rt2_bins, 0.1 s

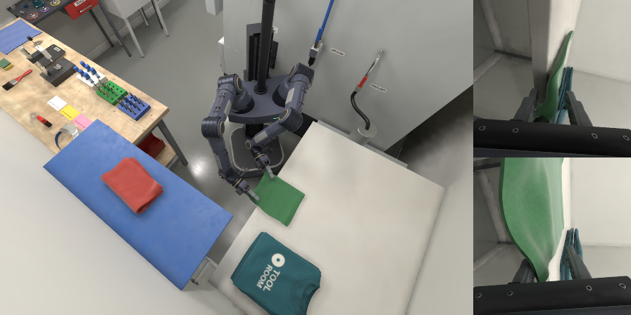R 644 -151 877, 74 64 -22, 15 16 98, 43. L 532 -45 876, 93 30 -20, 15 16 97, 43. Base. Camera 923 -259 2055, -42 3 -91, 14 99 -3

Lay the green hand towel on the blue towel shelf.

0 127 128 128 127 129 128 190 128 129 128 128 128 128 190 128 128 128
